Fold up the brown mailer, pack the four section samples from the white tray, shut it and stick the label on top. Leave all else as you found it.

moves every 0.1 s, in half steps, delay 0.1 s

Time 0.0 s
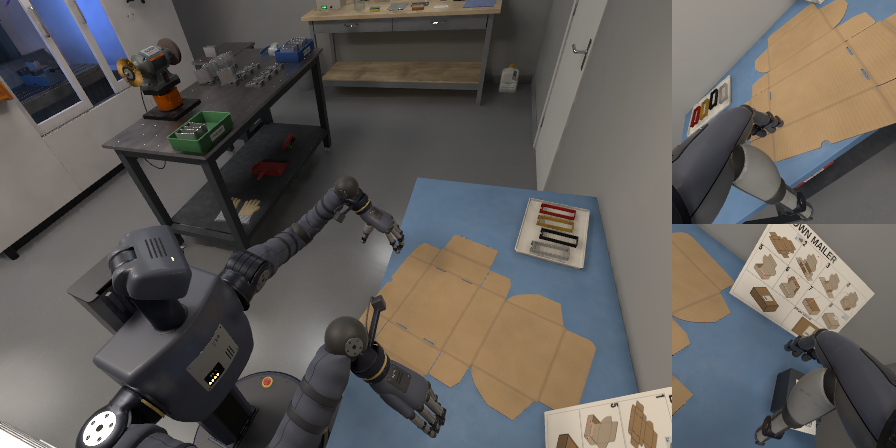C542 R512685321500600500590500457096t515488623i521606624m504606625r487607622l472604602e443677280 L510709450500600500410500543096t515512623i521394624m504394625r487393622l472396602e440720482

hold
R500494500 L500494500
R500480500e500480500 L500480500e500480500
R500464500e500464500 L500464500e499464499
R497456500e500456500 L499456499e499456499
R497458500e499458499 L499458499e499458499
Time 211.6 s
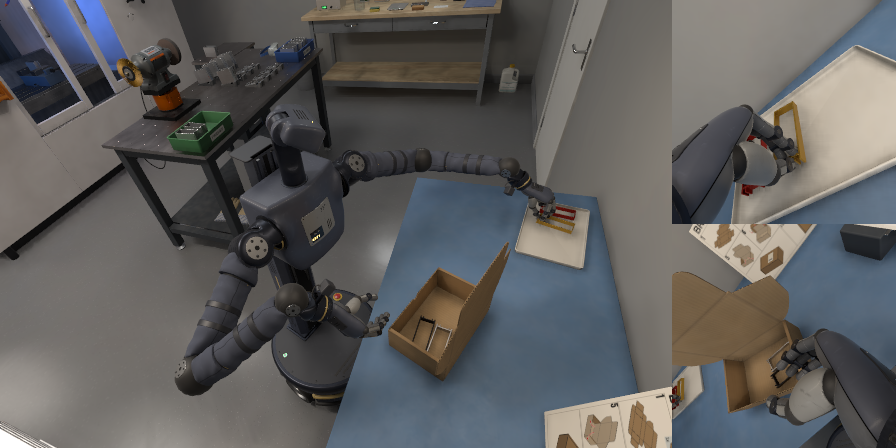C542 R502686376569536563541552425034t515523625i521571626m504571625r488572622l472573609e392697347 L655732492518598490414521546000t515459625i525448626m507444625r490460563l479461557e557698548

L450432485500510500500r500500497
L426452470500520500500r500499497l500500498
L397464448500534500500
L375468428499550501500m498511494r500499497l500500498
L359472413499562501500
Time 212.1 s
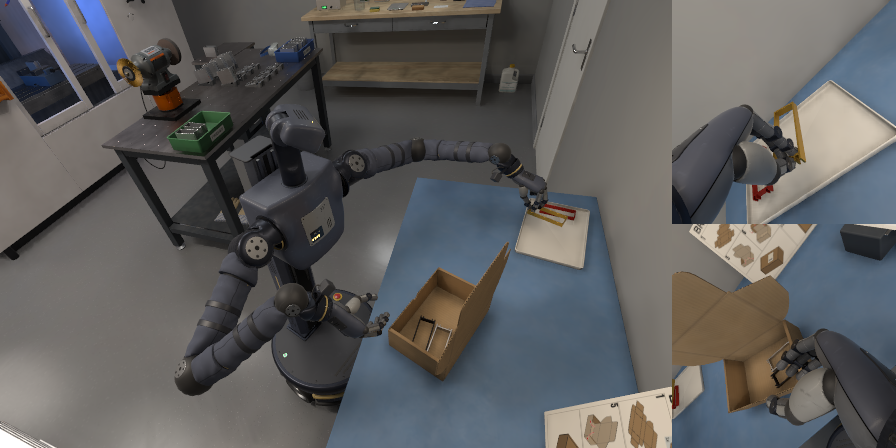C542 R502686376569536563541552425034t515523625i521571626m504571625r488572622l472573609e392697347 L635715483517598487425521563000t514459625i525448626m507444625r490459559l479460553e552689559

L353476402500566503500e497490506
L361480396500568503500t504478491r500499499l500499499e512512481
L374482391499570501500e526534456
L388486391499572501500
L400484391499576501500r499499499l500499499
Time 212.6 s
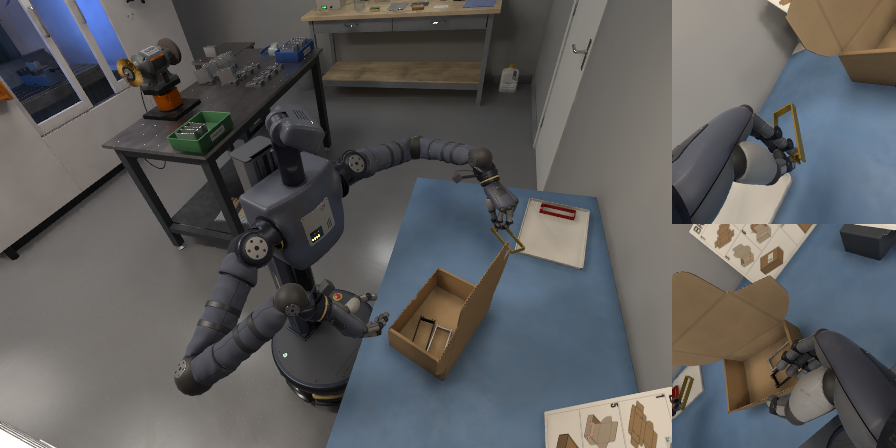C542 R502686376569536563541552425034t515523625i521571626m504571625r488572622l472573609e392698346 L598709455506598480475520595000t514459625i524448626m505445625r490458557l478459551e557693552

L405486391499580501500
L407488390499578501500
L405490388499570501500
L405494385499560501500
L404500373500548500500
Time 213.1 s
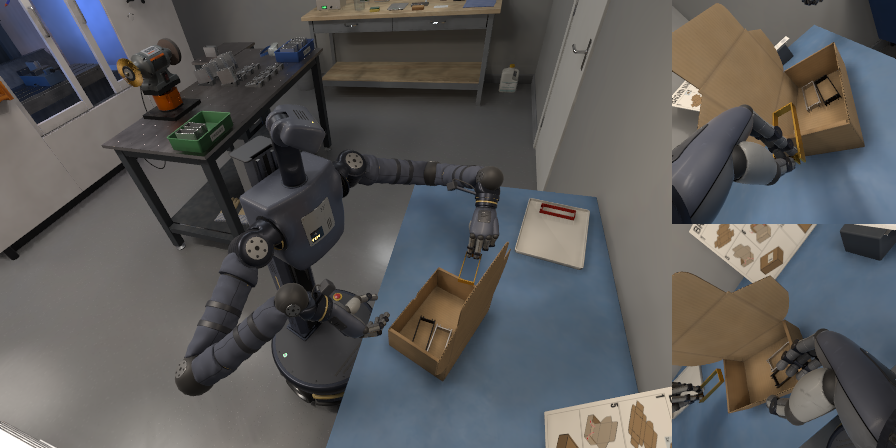C542 R502686376569536563541552425034t515523625i521571626m504571625r488572622l472573609e392698346 L571706426491598481542521588000t514459625i524448626m505445625r489457556l478458551e566702516

L406506361500536500500
L420512370500524500500e487494373
L439520390500516500500e482492401
L462538433
L481558471497500500500
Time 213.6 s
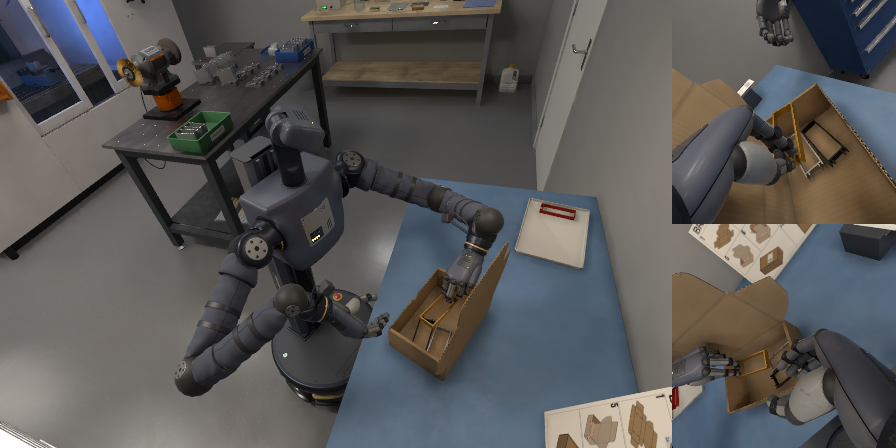C542 R502686376569536563541552425034t515523625i521571626m504571625r488572622l472573609e392697346 L551709395487598486564520574000t514459625i524448626m505445625r489457556l478458551e564701487

L494574492
L499578496
L499570499
L499556499
L500536500t505479491
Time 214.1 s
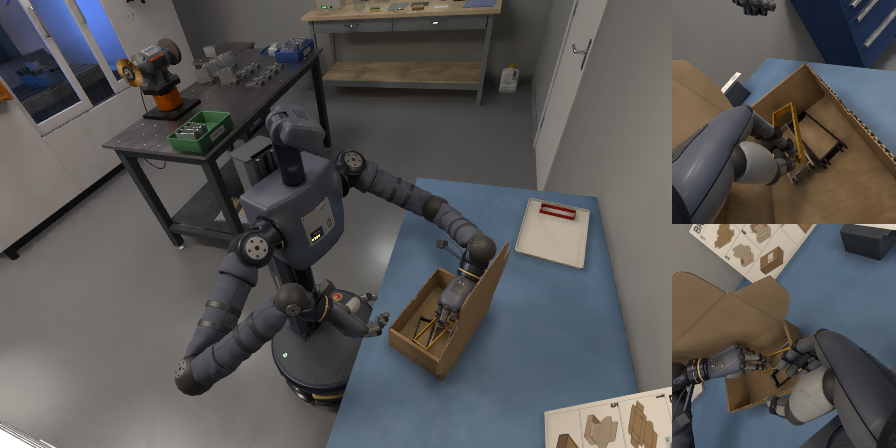C542 R502686376569536563541552425034t515523625i521571626m504571625r488572622l472573609e392697347 L548729390486598485564520574000t514459625i524448626m505445625r489457556l478458551e559711487

L500520503
L501508501
hold
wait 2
Lt502489496i498507498m500506497
Lt500501500i500501500m500501500
